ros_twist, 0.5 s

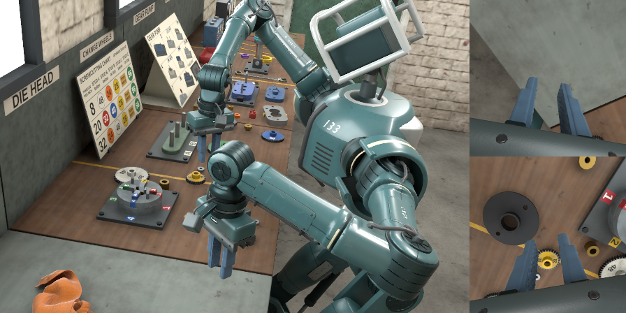R 382 -77 135, 0 1 -100, 92 40 0, 25. L 394 371 151, 1 1 -100, 52 -85 0, 25. Base. Camera 511 1096 760, -15 -87 -47, -99 12 9

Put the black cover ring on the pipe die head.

right_twist: {linear: {x: -0.127, y: -0.045, z: -0.106}, angular: {x: 0.00, y: 0.00, z: 0.67}}
right_gripper: {position: 0.025}
left_twist: {linear: {x: 0.000, y: 0.000, z: 0.000}, angular: {x: 0.00, y: 0.00, z: 0.00}}
left_gripper: {position: 0.025}
cmd_vel: {linear: {x: 0.000, y: 0.000}, angular: {z: 0.000}}
